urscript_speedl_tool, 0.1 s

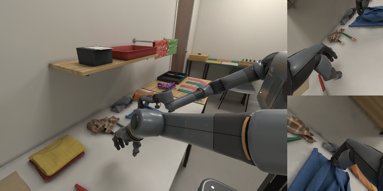R -13 470 777, -37 90 24, -78 -44 44, 0, tips 15 38 124, 24 51 125, 6 51 126, -13 47 121. L -48 415 372, 0 100 -1, 69 -1 -73, 47, tips 17 -15 123, 26 -79 125, 6 -79 124, -15 -78 121. Base. Camera 1317, 1 43 90, 100 -2 0

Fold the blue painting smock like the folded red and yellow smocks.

speedl(in_tool([-0.056, -0.008, 0.065, -0.12, 0.02, 0.09]), a=5) # right
rq_move(255) # right
set_thumb([0.000, 0.000, 0.000]) # right
set_index([0.000, 0.000, 0.000]) # right
set_middle([0.000, 0.000, 0.000]) # right
set_ring([0.000, 0.000, 0.000]) # right
speedl(in_tool([0.000, 0.000, 0.000, 0.00, 0.00, 0.00]), a=5) # left
rq_move(130) # left
set_thumb([0.000, 0.000, 0.000]) # left
set_index([0.000, 0.000, 0.000]) # left
set_middle([0.000, 0.000, 0.000]) # left
set_ring([0.000, 0.000, 0.000]) # left
set_base([0.000, 0.000, 0.00])
